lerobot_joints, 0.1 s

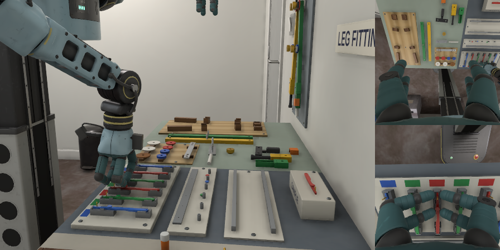R joints 46 71 -96 123 53 -63 -27, 267 -263 14, -8 0 -100, 2 100 0, 7, tips 19 -12 109, 19 12 109, -19 12 109, -19 -12 109. L joints 114 39 -92 102 -69 99 -25, 434 125 409, 0 0 -100, 0 -100 0, 112, tips 19 66 131, 19 -66 131, -19 -66 131, -19 66 131. Torso joints 800. Base. Camera 515 -957 316, -13 97 -23, 99 13 -1
{"right_j1.pos": 46.4, "right_j2.pos": 71.0, "right_j3.pos": -95.8, "right_j4.pos": 123.3, "right_j5.pos": 52.9, "right_j6.pos": -63.4, "right_j7.pos": -27.0, "right_grip.pos": 7, "right_thumb_x.pos": 18.6, "right_thumb_y.pos": -12.0, "right_thumb_z.pos": 109.1, "right_index_x.pos": 18.6, "right_index_y.pos": 11.7, "right_index_z.pos": 109.2, "right_middle_x.pos": -18.6, "right_middle_y.pos": 11.8, "right_middle_z.pos": 108.9, "right_ring_x.pos": -18.6, "right_ring_y.pos": -11.7, "right_ring_z.pos": 109.1, "left_j1.pos": 114.2, "left_j2.pos": 38.7, "left_j3.pos": -91.7, "left_j4.pos": 102.3, "left_j5.pos": -68.6, "left_j6.pos": 99.0, "left_j7.pos": -24.9, "left_grip.pos": 100, "left_thumb_x.pos": 18.6, "left_thumb_y.pos": 66.1, "left_thumb_z.pos": 131.0, "left_index_x.pos": 18.6, "left_index_y.pos": -66.1, "left_index_z.pos": 131.0, "left_middle_x.pos": -18.6, "left_middle_y.pos": -66.1, "left_middle_z.pos": 131.0, "left_ring_x.pos": -18.6, "left_ring_y.pos": 66.1, "left_ring_z.pos": 131.0, "t1.pos": 800.3, "forward.pos": 0.0, "left.pos": 0.0, "turn_left.pos": 0.0}

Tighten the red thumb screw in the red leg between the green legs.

{"right_j1.pos": 49.3, "right_j2.pos": 70.9, "right_j3.pos": -99.1, "right_j4.pos": 123.0, "right_j5.pos": 51.0, "right_j6.pos": -64.5, "right_j7.pos": -63.0, "right_grip.pos": 6, "right_thumb_x.pos": 18.6, "right_thumb_y.pos": -11.7, "right_thumb_z.pos": 109.1, "right_index_x.pos": 18.6, "right_index_y.pos": 11.8, "right_index_z.pos": 109.1, "right_middle_x.pos": -18.6, "right_middle_y.pos": 11.9, "right_middle_z.pos": 108.8, "right_ring_x.pos": -18.6, "right_ring_y.pos": -11.8, "right_ring_z.pos": 109.0, "left_j1.pos": 114.2, "left_j2.pos": 38.7, "left_j3.pos": -91.7, "left_j4.pos": 102.3, "left_j5.pos": -68.6, "left_j6.pos": 99.0, "left_j7.pos": -24.9, "left_grip.pos": 100, "left_thumb_x.pos": 18.6, "left_thumb_y.pos": 66.1, "left_thumb_z.pos": 131.0, "left_index_x.pos": 18.6, "left_index_y.pos": -66.1, "left_index_z.pos": 131.0, "left_middle_x.pos": -18.6, "left_middle_y.pos": -66.1, "left_middle_z.pos": 131.0, "left_ring_x.pos": -18.6, "left_ring_y.pos": 66.1, "left_ring_z.pos": 131.0, "t1.pos": 800.3, "forward.pos": -0.1, "left.pos": 0.0, "turn_left.pos": 0.0}
